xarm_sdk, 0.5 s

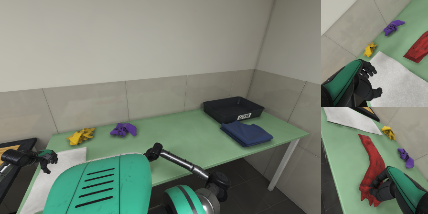R 500 -157 27, -4 -2 -100, 83 56 -4, 0, tips 15 35 125, 22 49 125, 8 51 126, -13 48 122, -28 49 109. L 578 297 150, 9 -1 -100, -96 25 -9, 44, tips 15 -17 124, 21 -76 125, 4 -76 125, -13 -76 122, -28 -79 109. Base. Camera -134 -38 774, 84 -31 -45, -34 -94 1
right.set_servo_cartesian([500.1, -156.9, 26.8, -177.6, -0.4, 124.1])
right.set_gripper_position(0)
right.move_thumb(15.4, 35.2, 125.1)
right.move_index(21.7, 48.8, 125.2)
right.move_middle(7.8, 51.0, 125.5)
right.move_ring(-12.7, 47.6, 121.9)
right.move_little(-28.1, 48.7, 109.3)
left.set_servo_cartesian([578.0, 297.4, 149.6, -174.9, 0.5, -104.6])
left.set_gripper_position(388)
left.move_thumb(15.3, -17.4, 124.4)
left.move_index(21.0, -76.0, 125.3)
left.move_middle(3.9, -76.4, 125.2)
left.move_ring(-12.8, -76.3, 121.7)
left.move_little(-27.6, -78.9, 109.5)
base.move(0.0, 0.0, 0.0)

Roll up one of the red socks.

right.set_servo_cartesian([522.0, -143.1, 51.2, -165.0, -0.2, 124.0])
right.move_thumb(19.9, 73.9, 105.5)
right.move_index(18.3, 28.3, 115.3)
right.move_middle(5.2, 39.1, 119.4)
right.move_ring(-12.6, 47.3, 121.8)
right.move_little(-28.0, 48.7, 109.3)
left.set_servo_cartesian([577.8, 297.6, 149.6, -174.9, 0.4, -104.5])
left.set_gripper_position(389)
left.move_thumb(15.0, -17.1, 124.7)
left.move_middle(3.7, -75.9, 125.0)
left.move_little(-27.7, -78.9, 109.1)
base.move(-0.1, 0.0, 0.0)
